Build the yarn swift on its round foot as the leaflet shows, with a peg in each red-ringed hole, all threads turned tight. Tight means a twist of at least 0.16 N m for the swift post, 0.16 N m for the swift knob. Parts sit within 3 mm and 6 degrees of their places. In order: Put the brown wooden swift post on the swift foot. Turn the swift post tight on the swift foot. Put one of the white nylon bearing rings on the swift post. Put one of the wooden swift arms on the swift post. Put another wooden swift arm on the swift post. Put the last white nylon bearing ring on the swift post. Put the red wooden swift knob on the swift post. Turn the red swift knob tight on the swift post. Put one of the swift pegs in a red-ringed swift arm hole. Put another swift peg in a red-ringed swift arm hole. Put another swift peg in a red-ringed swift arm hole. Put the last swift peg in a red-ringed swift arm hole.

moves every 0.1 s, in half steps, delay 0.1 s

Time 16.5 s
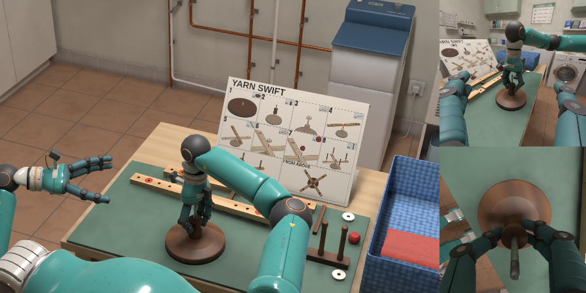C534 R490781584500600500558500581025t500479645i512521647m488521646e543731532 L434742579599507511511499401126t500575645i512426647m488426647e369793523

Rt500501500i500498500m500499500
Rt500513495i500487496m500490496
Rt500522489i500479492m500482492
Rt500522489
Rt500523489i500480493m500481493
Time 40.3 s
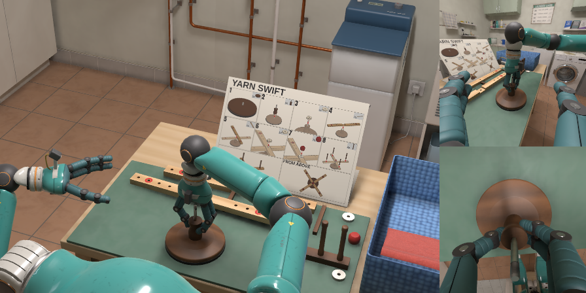C534 R489782584500600500587500450018t500482645i512518646m488518646e543730532 L434742579599507511511499401126t500575645i512426647m488426647e369794523

R502498500498610500500t500527486i500478491m500478491
R502498500498610500500t500530483i500475489m500476489
R502498500500610500500t500531482i500474488m500474488
R502498498500612500500m500475488
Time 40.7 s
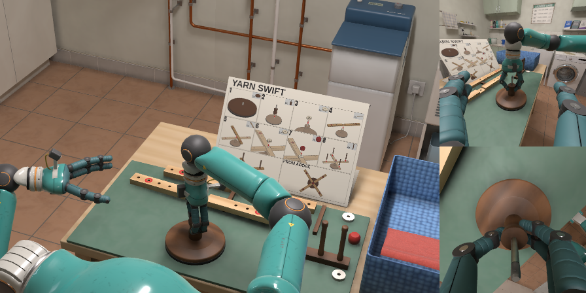C534 R490782585500600500522500403018t500482645i512518646m488517646e543731532 L434742579599507511511499401126t500575645i512426647m488426647e369794523

R502498498498610500500t500525487i500479491m500479491
R502498498498610500500m500480492
R502498498500612498500t500528485i500477490m500477490
R502498498500610498500t500526487i500479491m500479491
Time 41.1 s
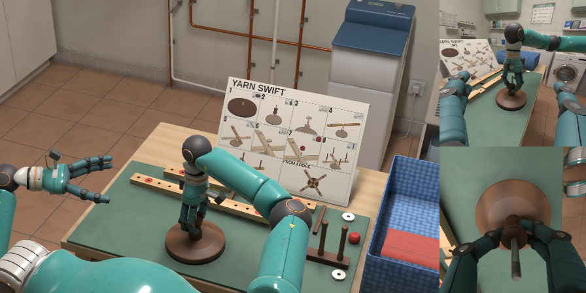C534 R490782584500600500443500418018t500482645i512518646m488517646e543732532 L434742579599507511511499401126t500575645i512426647m488426647e369794523

R502498498498608500500t500528485i500477490m500477490e498512500
R500498496498610500500t500531482i500474488m500475488
R500498496500610500500m500474488
R500498496500610500500
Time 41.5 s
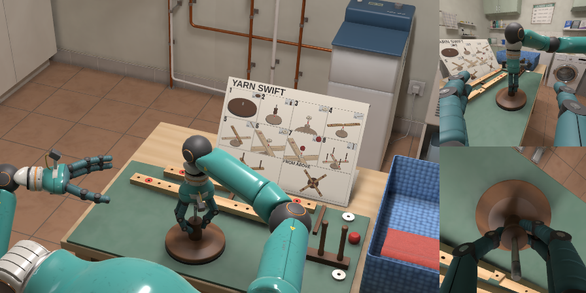C534 R490782584500600500401500486018t500482645i512518646m488517646e543734532 L434742579599507511511499401126t500575645i512426647m488426647e369793523

R500498498498598500500t500521490i500482493m500483493
R500498498498556498500t500505499i500495499m500496499
Rt500499500i500501500m500501500
R500498498500502500500t500498500i500502500m500502500
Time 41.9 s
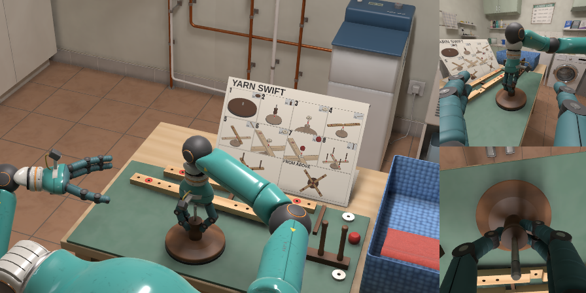C534 R490782584500600500409500541020t500481645i512519647m488519647e543735532 L434742579599507511511499401126t500575645i512426647m488426647e369793523

Rt500497500i500503500m500503500
hold
Rt500498500
Rm500501499
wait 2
R500500502500486500500
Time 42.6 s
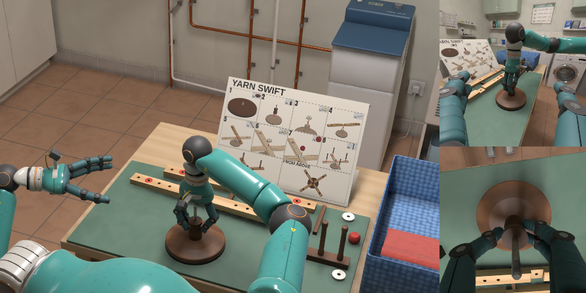C534 R490782584500600500409500541027t500478645i512522647m488522646e543735532 L434742579599507511511499401126t500575645i512426647m488426647e369794523

R500500502502446500500t500499500i500501500m500500501
R500500502502410500500
R500500502500396500500t500499500
R500500502500394500500
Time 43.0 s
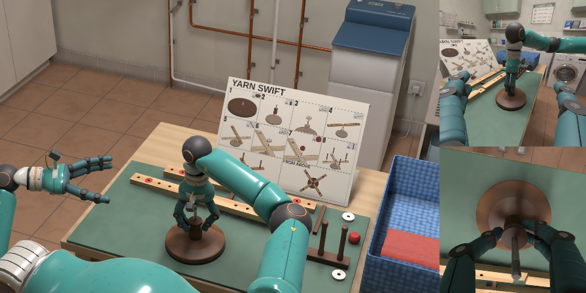C534 R490781584500600500400500505029t500477645i512523647m488523647e543734532 L434742579599507511511499401126t500575645i512426647m488426647e369794523

R498500502502394500500
R498500500502392502500
R498500500500392500500m500501500
R500500502500392500500
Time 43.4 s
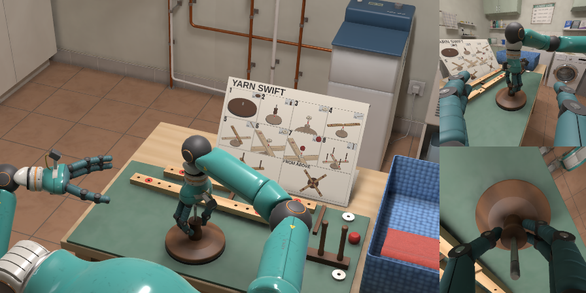C534 R490782584500600500427500432029t500476645i512523647m488523647e543732532 L434742579599507511511499401126t500575645i512426647m488426647e369793523

R498500502500394500500
R498500500502394500500
R498500498502392502500
R500500500500394502500
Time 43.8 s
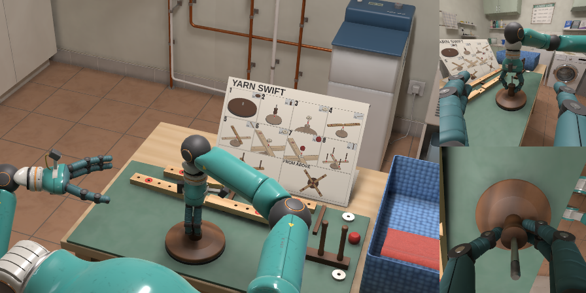C534 R490782584501600500499500400029t500476645i512523647m488524647e543731532 L434742579599507511511499401126t500575645i512426647m488426647e369793523

R498500500500394500500
R498500500502392500500t500504501i500494500m500494500
R498500498502392500500
R500500498500408500500t500505500i500494499m500494499
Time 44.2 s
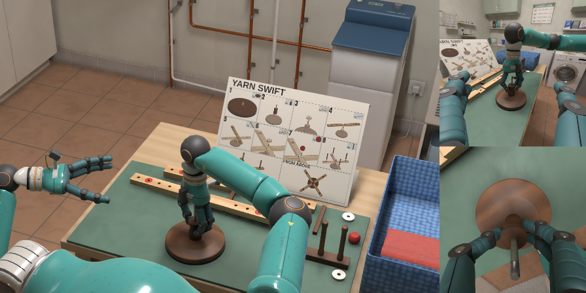C534 R489782584500600500571500430028t500477645i512522647m488523647e543730532 L434742579599507511511499401126t500575645i512426647m488426647e369793523

R500498500500448500500t500501499i500499499m500494499
Rt500504499i500496499m500497499
Rt500517493i500486495m500488496
R500500500500500502500t500527487i500477491m500480492
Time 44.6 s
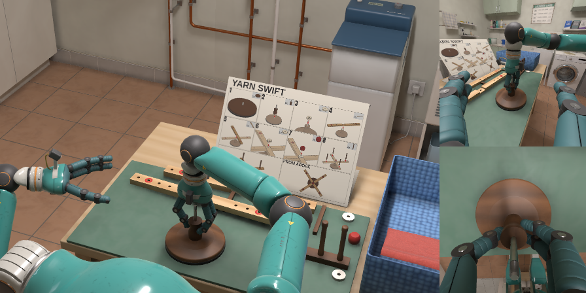C534 R489782584501600500594499467022t500479646i512520647m488518647e543729532 L434742579599507511511499401126t500575645i512426647m488426647e369793523

Rt500525488i500479492m500481492
R500498500500500500500
R500498500500512500500
R500498502500550500500t500525488i500479491m500481492
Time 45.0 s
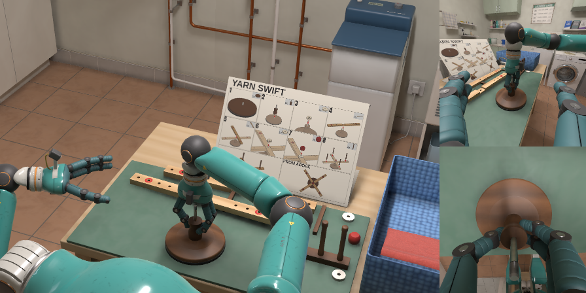C534 R489782584500600500594500467018t500482645i512518647m488517646e543729532 L434742579599507511511499401126t500575645i512426647m488426647e369793523

R500498502500586500500
R502498502500600500500t500526487i500478491m500480491
R502498502498600500500t500528486i500477490m500479491e498510500
R502498502498600500500i500476490
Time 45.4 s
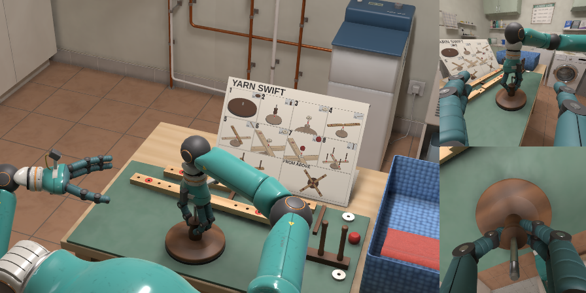C534 R489782584500600500564500423018t500482645i512518647m488517646e543730532 L434742579599507511511499401126t500575645i512426647m488426647e369793523

R502498500500602498500t500529485m500478490
R502498500500602498500t500530484i500474489m500477489
R504498500498602500500t500531482i500473487m500475488
R504498498498602500500t500532482
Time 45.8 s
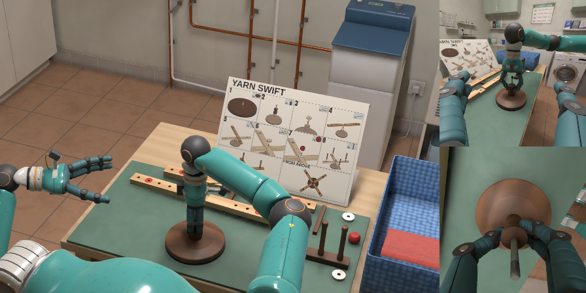C534 R490782585500600500493500400018t500482645i512518647m488517646e543731532 L434742579599507511511499401126t500575645i512426647m488426647e369793523

R502500498500594500500
R502500498500572500500
R502500498500548500500
R502502498498540498500
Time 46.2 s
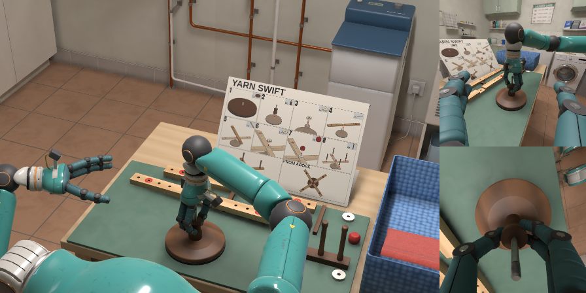C534 R490782585500600500433500426018t500482645i512518647m488517646e543732532 L434742579599507511511499401126t500575645i512426647m488426647e369793523

R502502498498538498500
R502502496500538500500
R502502496500534500500
R500502498498520500500
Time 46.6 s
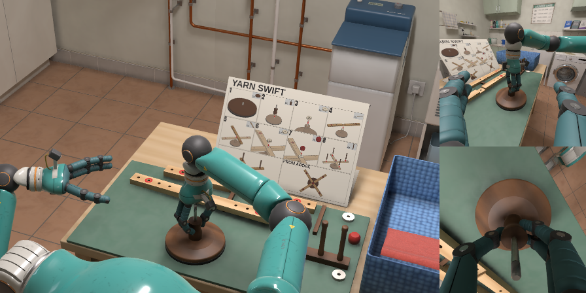C534 R490782584500600500414500448018t500482645i512518646m488517646e543733532 L434742579599507511511499401126t500575645i512426647m488426647e369793523

R500502498
hold
hold
R500504496500512498500
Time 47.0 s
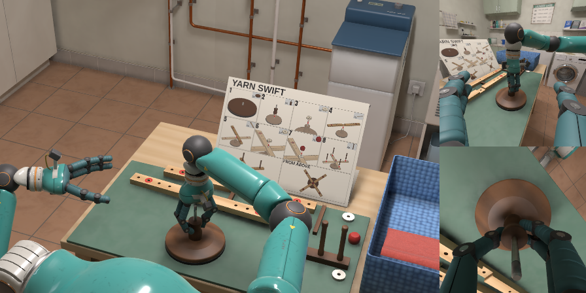C534 R490782584500600500410500456018t500482645i512518646m488517646e543733532 L434742579599507511511499401126t500575645i512426647m488426647e369793523

R500504496500520498500
R500504498500514500500
hold
hold
